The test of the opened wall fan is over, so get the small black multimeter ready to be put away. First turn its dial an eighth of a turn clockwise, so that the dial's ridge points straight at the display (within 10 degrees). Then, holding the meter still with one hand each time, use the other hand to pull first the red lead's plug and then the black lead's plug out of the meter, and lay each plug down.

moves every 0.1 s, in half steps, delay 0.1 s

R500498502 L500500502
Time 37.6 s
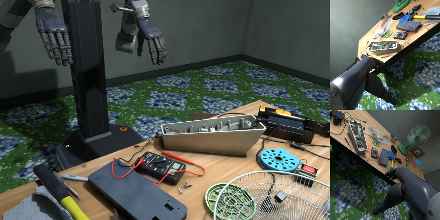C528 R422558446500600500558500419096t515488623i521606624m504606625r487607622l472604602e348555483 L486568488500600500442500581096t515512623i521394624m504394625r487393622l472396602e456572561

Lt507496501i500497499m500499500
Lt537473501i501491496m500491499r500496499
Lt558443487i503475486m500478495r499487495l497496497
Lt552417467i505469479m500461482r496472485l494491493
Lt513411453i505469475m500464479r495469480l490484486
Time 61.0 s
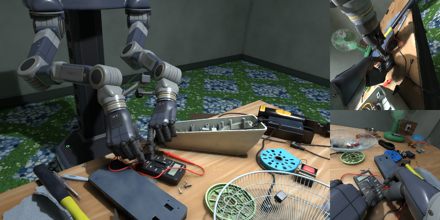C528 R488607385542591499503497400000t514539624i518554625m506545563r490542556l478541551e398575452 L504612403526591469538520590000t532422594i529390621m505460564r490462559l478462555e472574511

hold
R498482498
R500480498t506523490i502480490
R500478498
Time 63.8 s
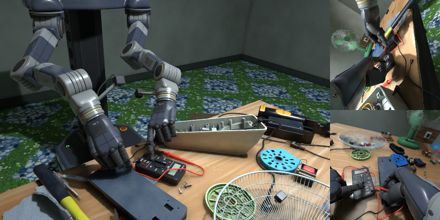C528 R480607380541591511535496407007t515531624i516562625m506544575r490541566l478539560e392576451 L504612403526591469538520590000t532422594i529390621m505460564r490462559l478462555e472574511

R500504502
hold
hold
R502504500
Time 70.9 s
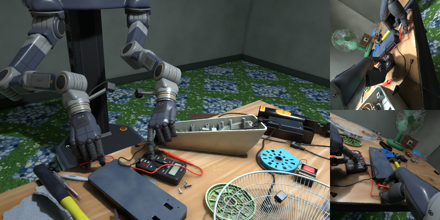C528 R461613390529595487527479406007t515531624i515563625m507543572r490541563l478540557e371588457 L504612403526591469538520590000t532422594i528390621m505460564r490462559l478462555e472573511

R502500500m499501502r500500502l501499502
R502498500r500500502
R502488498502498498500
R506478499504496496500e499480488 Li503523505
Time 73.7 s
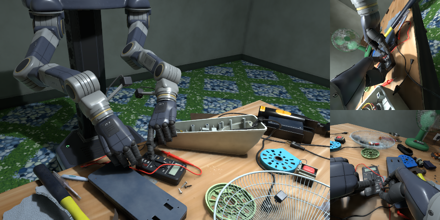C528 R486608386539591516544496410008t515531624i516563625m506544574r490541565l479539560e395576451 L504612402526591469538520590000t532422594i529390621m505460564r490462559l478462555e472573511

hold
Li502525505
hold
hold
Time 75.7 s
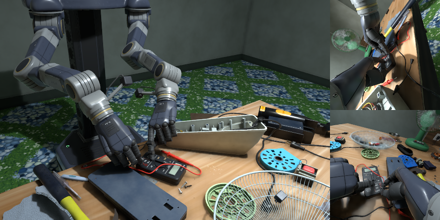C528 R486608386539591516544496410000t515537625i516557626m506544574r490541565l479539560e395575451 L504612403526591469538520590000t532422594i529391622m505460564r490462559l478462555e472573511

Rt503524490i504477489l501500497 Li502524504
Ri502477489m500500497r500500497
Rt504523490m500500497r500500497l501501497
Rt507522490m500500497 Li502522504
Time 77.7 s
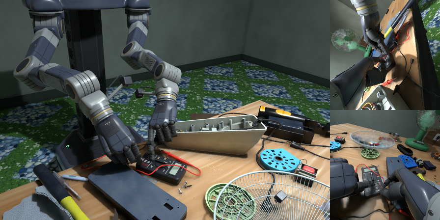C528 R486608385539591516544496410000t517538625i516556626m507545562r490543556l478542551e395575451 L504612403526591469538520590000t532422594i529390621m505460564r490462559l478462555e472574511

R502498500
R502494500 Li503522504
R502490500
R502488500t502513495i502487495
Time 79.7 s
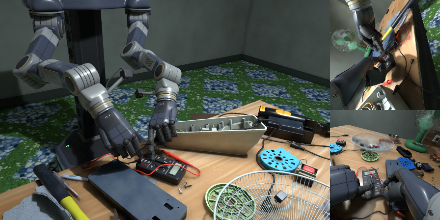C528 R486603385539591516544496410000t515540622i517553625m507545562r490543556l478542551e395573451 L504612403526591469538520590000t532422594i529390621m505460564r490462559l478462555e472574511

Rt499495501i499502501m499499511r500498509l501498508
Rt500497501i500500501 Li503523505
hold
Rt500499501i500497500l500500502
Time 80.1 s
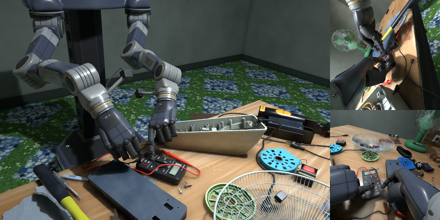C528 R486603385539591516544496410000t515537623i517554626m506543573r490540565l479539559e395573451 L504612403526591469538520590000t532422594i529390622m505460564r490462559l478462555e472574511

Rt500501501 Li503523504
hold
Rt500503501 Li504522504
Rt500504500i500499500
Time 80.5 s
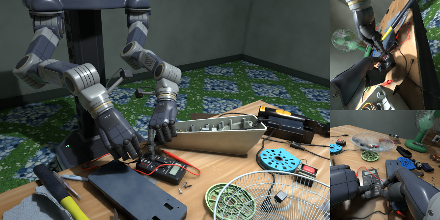C528 R486603385539591516544496410000t515538624i517552626m506544574r490540566l479539560e395573451 L504612402526591469538520590000t532422594i529390621m505460564r490462559l478462555e472574511

Rt500497500i499504500
Rt500492500i498511500 L494538513
R502502500500502500500i498512500 L494542513
Ri499509499e498494498 L494544513
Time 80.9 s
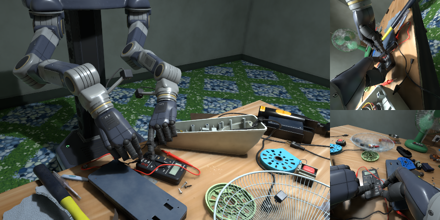C528 R486603385539591516544496410001t515534624i516557627m506544574r490540566l479539560e395573451 L504612403526591469538520590000t532422594i529390621m505460564r490462559l478462555e472574511

R502504502500504500500i500503499 L494544513
R500506500500506500500 L494544513i503524505
R502510500500506500500
R502514502
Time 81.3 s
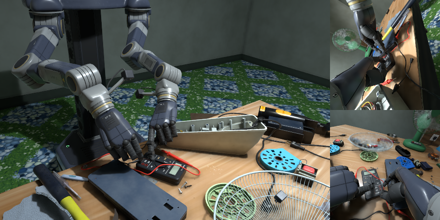C528 R486604385540591514541496409007t515531625i516562625m506544575r490540566l479539560e394573450 L505613403526591468538521590000t532422594i529388621m505460564r490462559l478462555e472574511

R502518502 Li503525505
R500518500 Li503526506
R500514498
R500510498 Li503527506
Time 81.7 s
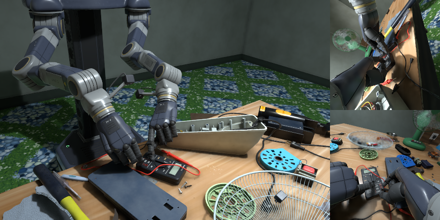C528 R486608386540591514540496409007t515531625i516562625m506544575r490540566l479539560e394575451 L505613403526591468538521590000t532422594i529388621m505460564r490462559l478462555e472574511

R502506500
hold
Li502528506
hold
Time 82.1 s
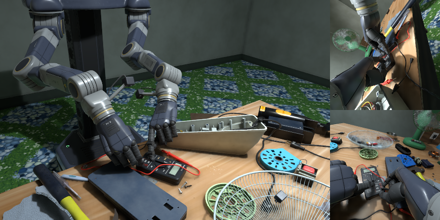C528 R486608386540591514540496409007t515531625i516562625m506544575r490540566l479539560e394575451 L505613403526591468538521590000t532422594i529388621m505460564r490462559l478462555e472574511

Li502529506
hold
Li502530506
hold
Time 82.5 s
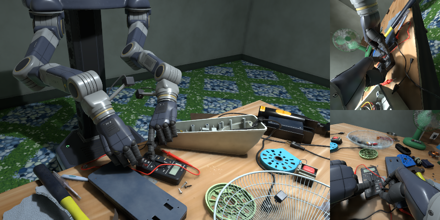C528 R486608386540591514540496409007t515531625i516562625m506544575r490540566l479539560e394575451 L505613403526591468538521590000t532422594i529388621m505460564r490462559l478462555e472574511

hold
R500504500t500506500i500497501 Li502530505
Ri500496501
Rt500506500i500495500 Li502531505
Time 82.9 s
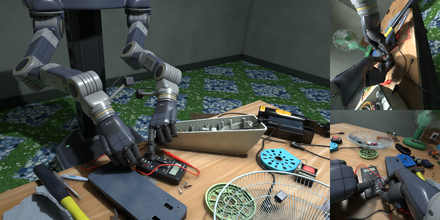C528 R486609386540591514540496409004t515533625i516561626m506544574r490540566l479539560e394575451 L505612403526591468538521590000t532422594i529389621m505460564r490462559l478462555e472574511

Rt500506499i501492499
R502504500t500506500i501491499
Rt500500499
Rt501506498i501492497
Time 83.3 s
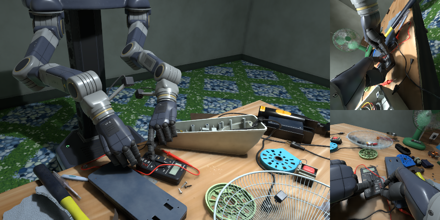C528 R486608385540591513540496408000t515537625i516556627m506544574r490540566l479539560e394575451 L504612403526591468538521590000t532422594i529390621m505460564r490462559l478462555e472574511

Rt502517493i503484492m501500497r500500498l500500498 Li502531505
Rt503527488i505475487r500500497l501500497 L494544513
Rt503529487i505474486m500500497
Rt504527488m500500497r500500497l501501497
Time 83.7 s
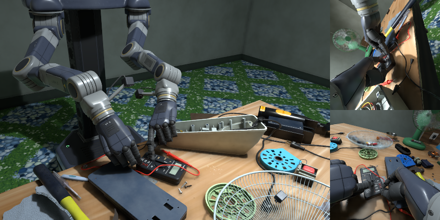C528 R486609385540591513540496408000t514539624i516554625m507544572r490540564l479539558e394575451 L504612403526591468538521590000t532422594i529390621m505460564r490462559l478462555e472574511

Rm500500497r500500497
Rm500500497l500500498
Rm500500497r500500497l500500498
Li502530505
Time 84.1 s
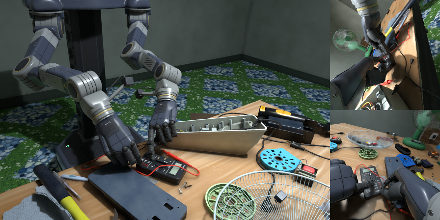C528 R486609385540591513540496408000t514540624i517554625m506544568r490540561l479540555e394575451 L504612403526591468538521590000t532422594i529390621m505460564r490462559l478462555e472574511

Rm500500497r500501497l500501498
hold
Rm500500497r500501498l500501498
hold
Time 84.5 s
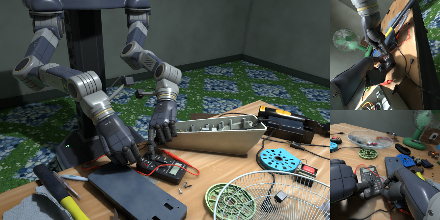C528 R486609385540591513540496408000t514540624i517554625m506544565r490541558l479541553e394575451 L504612403526591468538521590000t532422594i529391621m505460564r490462559l478462555e472574511

hold
Rt505526488m500501498r500501499l500501499 Li502529505
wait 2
R502502500t506528486i505472485r499501499
R504498500
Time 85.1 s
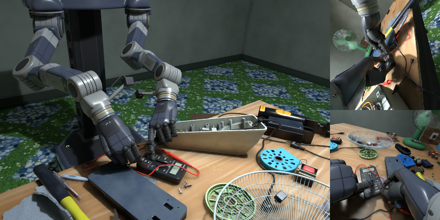C528 R486609385540591513540496409000t514540624i517554625m506545562r490542556l478542551e394575451 L504612403526591468538521590000t532422594i529391622m505460564r490462559l478462555e472574511

R504496500
R504492498t506521491i504479490 Li503528505
R504488498t506523490i504477489
R502484498t506526488i505475487
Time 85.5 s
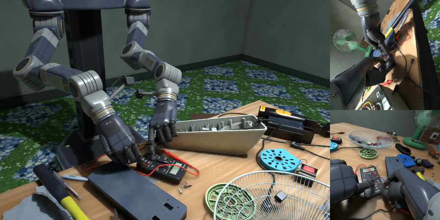C528 R486608386540591514540497409000t514540624i516554625m506545562r490543556l478542551e395575451 L505612403526591468538521590000t532422594i529391622m505460564r490462559l478462555e472574511

R502482498t507529486i506472485 Li503527505
R502482498
R500486500
R498498500t504524489i505476488
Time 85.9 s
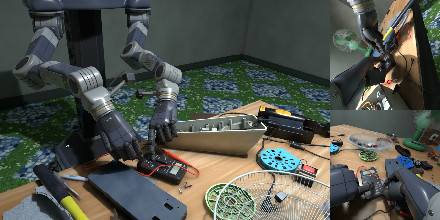C528 R487605385540590513540496409000t516540624i516554625m506545562r490543556l478542551e395574451 L505612403526591468538521590000t532422594i529391622m505460564r490462559l478462555e472574511

R500498500t503516493i503483493
R500498500t502512495i502487495 Li502527505
R500498500
hold
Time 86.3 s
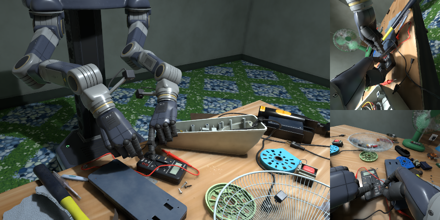C528 R486604386540591514540496409000t516540624i516555625m506545562r490543556l478542551e395573451 L505612403526591468538521590000t532422594i529391622m505460564r490462559l478462555e472574511

hold
hold
Li503526505
hold
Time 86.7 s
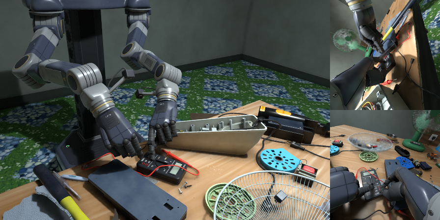C528 R486603386540591514540496409000t516539624i516555625m506545562r490543556l478542551e395573451 L505612403526591468538521590000t532422594i529391622m505460564r490462559l478462555e472574511

R502504498
hold
hold
hold
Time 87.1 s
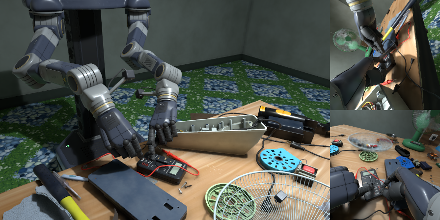C528 R486604385540591514540496409000t516539624i516555625m506545562r490543556l478542551e395573451 L505612403526591468538521590000t532422594i529390622m505460564r490462559l478462555e472574511

hold
Li503526504
R500496500t501511497i502489496
R500492502500502500500t500509498i501491497
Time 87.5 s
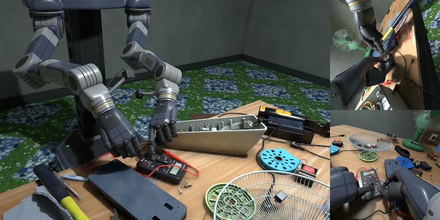C528 R486604385540591514540496409000t516539624i516555625m506545562r490543556l478542551e395573451 L505612403526591468538521590000t532422594i529390621m505460564r490462559l478462555e472574511

R493490511496504502500t500508497i501492497
R481490522491508505500t500507497i501493497 Li503526505
R475494529489510509500t501507498i501493498m500500501e458508499
R472498533487512509500t501507498r500500501e456508501 L492542513
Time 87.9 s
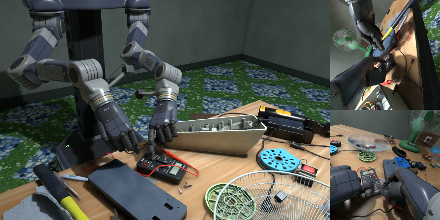C528 R483601389538592508536493407000t515539624i516555625m506545562r490543556l478542551e391574450 L505612403526591468538521590000t532422594i529390621m505460564r490462559l478462555e472574511

R472508535487512509500t501509497i501492497 L491534507513504493500
R472520535487512509500i502490496 L488522501507504495500
R476530530485512508500t501511496i502489496r500501500 L486514496500504496500
R483536522485512508500t501512496i502488496 L487504494498502496500
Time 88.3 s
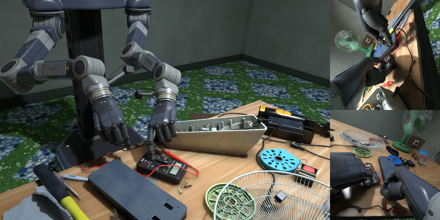C528 R477604396533594494528484405000t515539624i516555625m506545563r490543557l478542551e382578452 L504612401526590465538524589000t532422594i529397623m505460564r490462559l478462555e471574511

R490534517491508507500t501510497i501490497 L487496494496502498500i501520502
R497528510496504504500t501506498i501494498 L487488494496504498500i501514501
R500520504t501505499m500500501r500499500l501499501 L494474499498502498500i501507501
R500514504r500499501e500502500 L500462504i501498500e493482493
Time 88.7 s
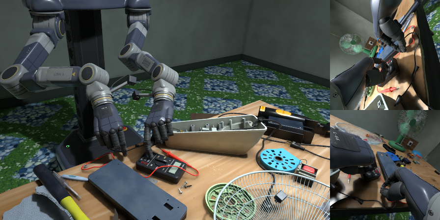C528 R475611398529595486523479405000t515539624i516555626m506545563r490543556l478542551e380583454 L501609399525588460539528588000t532423595i531415626m505460564r490462559l478462555e469575511

R498506504i501494498m500499502l501499502 L501470506i499487499
Rr500500501 Li498485498
Li497486498
R502502502 Li498489497
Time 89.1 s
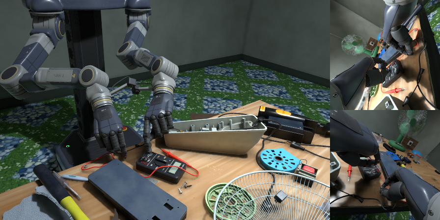C528 R474612398529595486523479405000t516538625i516555626m507544565r490542558l479541553e379584454 L501605399526588460539528588000t532422594i530401625m505460564r490462559l478462555e467573511

Li499491497
Rt500507497i501494498
Rt500509497i501492498m500501499l500500499
Rt500504499i500496499 L503486506
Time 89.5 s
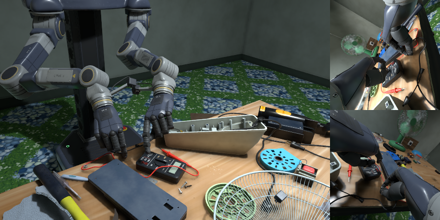C528 R475612398529595486523479405000t516539624i516555626m507544565r490542558l479541553e379584454 L502605399526588460539528588000t532422594i529391622m505460564r490462559l478462555e468573511

Rt500499501i500499500m500499500l500500501 L506466515
Rt500498500i500501499m500499501l500500501 L509454523
Rt500497500i500503500 L514454532
R500498502t501496500i500504500 L518460538
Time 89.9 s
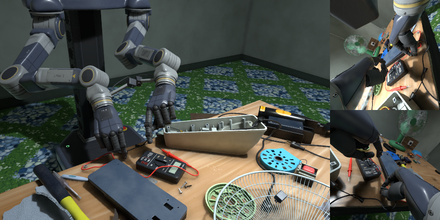C528 R475613398529595486523479405000t515537625i516556625m507544565r490542558l478541553e379584454 L503597403526588460539528588000t532422594i529391622m505460564r490462559l478462555e466573511

Rt500493500i499507500m500500502r500500502l501500501 L519468542
R500488502t500495500i499505500l501498503 L523474547
R500474502m500500502r500497504 L525478549
R496454504m500500502r500498504l500498503 L525482549e494506503
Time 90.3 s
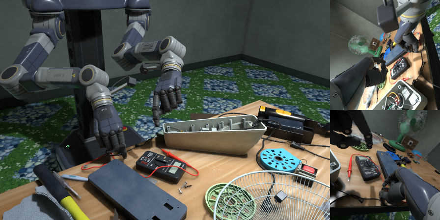C528 R474611398528595486523479405007t515531625i515562626m507544567r490542560l479540555e379584454 L508590412526588460539528588000t532422594i529391622m505460564r490462559l478462555e463575511

R489434505m500500502r500499504l500500502 L524486551e496506504
R477422507m500500502r500501503l500500502 L523490547e500508504
R468422512m500500502r500500502l501500502 L520494538
R460428514m500500502r500500502 L513496530
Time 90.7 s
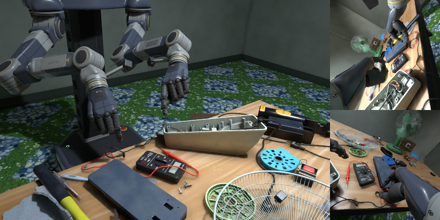C528 R471597399529595486523479405007t515531625i515563626m507544569r490541564l478539558e377578452 L513588422526588460539528588000t532422594i529391622m505460564r490462559l478462555e461577513

R452434515m500500502l500500501e464476496 L510498521
R450444514m500500502l500501501e462476498 L505498513
R456458513m499500502 L503498506
R467472510m499500502
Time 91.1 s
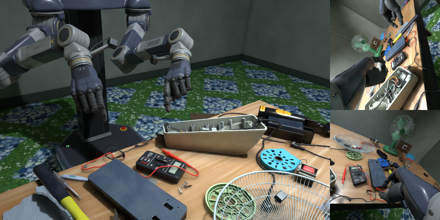C528 R460583402529595486523479405007t515531625i515563626m507543572r490541566l479539559e370573451 L515587426526588460539528588000t532422594i529391622m505460564r490462559l478462555e461578513

R477482507m500500502
R487488507
Rm500500501
R500498502
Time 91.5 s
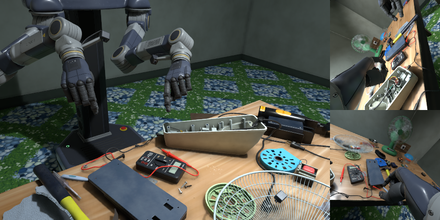C528 R456580403529595486523479405007t515531625i515563626m507543574r490541566l479539560e366572452 L515587426526588460539528588000t532422594i529391622m505460564r490462559l478462555e461578513

hold
hold
hold
hold
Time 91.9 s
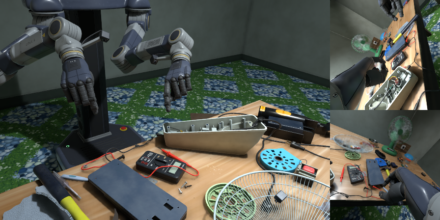C528 R456580403529595486523479405007t515531625i515563626m506543574r490541566l479539560e366572452 L515587426526588460539528588000t532422594i529391622m505460564r490462559l478462555e461578513

R500494504
hold
hold
hold
